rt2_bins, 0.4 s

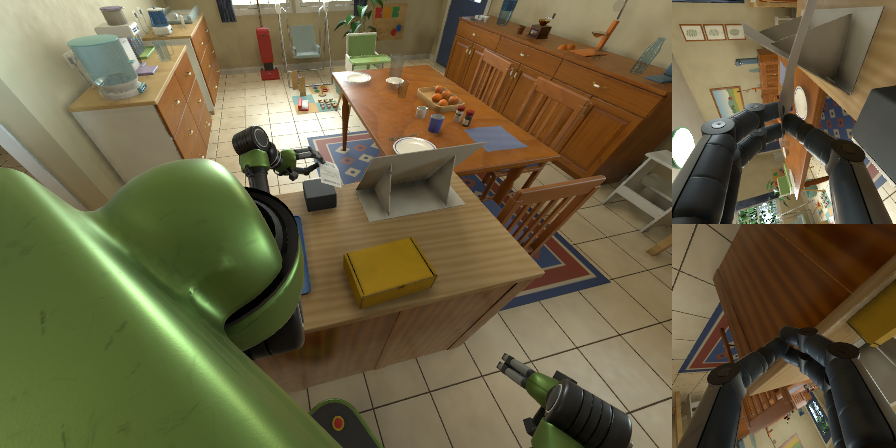R 497 -70 888, 34 55 -77, -40 82 41, 0, tips 0 -4 145, 12 4 147, -12 4 147. L 498 664 1062, 94 -23 -26, -22 19 -96, 0, tips 0 6 145, 12 -8 146, -12 -5 146. Base. Head 51 48. Camera 82 64 1559, 42 52 -74, 78 -63 0

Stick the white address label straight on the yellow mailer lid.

0 140 171 145 101 124 181 255 128 128 128 128 128 128 128 128 128 120 58 110 123 123 133 255 128 128 128 128 128 128 128 128 128 128 128 128 128 128
